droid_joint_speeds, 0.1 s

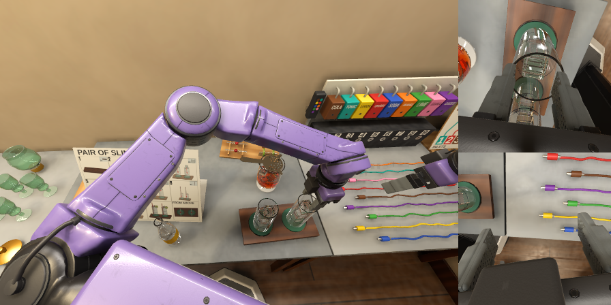R joints 140 71 45 108 -47 -88 20, 505 -334 1115, 20 16 -97, 59 -81 -1, 94. L joints 109 -9 68 78 90 84 -10, 430 -133 1015, 0 0 -100, -90 -44 0, 42. Torso joints 825. Base. Head 20 51. Camera 121 26 1536, 59 22 -78, 34 -94 0

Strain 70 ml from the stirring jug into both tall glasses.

[-0.84, -0.48, 0.21, -0.57, 0.65, 0.44, -1.40, 0.00, 0.22, 0.22, -0.02, 0.09, 0.13, 0.19, -0.49, 0.55, 0.000, 0.000, 0.000, 0.00, 0.00, 0.00]
